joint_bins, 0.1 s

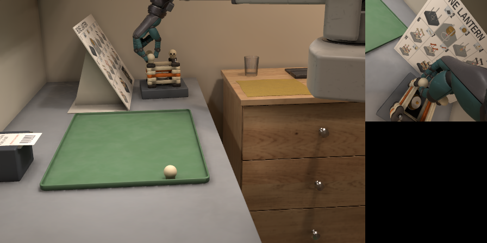R joints 25 88 211 22 -76 -63, 719 -246 143, -18 -12 -98, 81 55 -22, 20, tips 13 30 122, 24 65 123, 6 64 123, -8 28 66, -17 31 58. Torso joints 709. Base. Camera -7 1170 431, 38 -87 -31, -92 -39 -2

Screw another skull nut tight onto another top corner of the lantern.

125 128 120 111 140 180 13 128 128 128 128 128 128 128 128 128 128 129 127 128 128 128 128 128 128 128
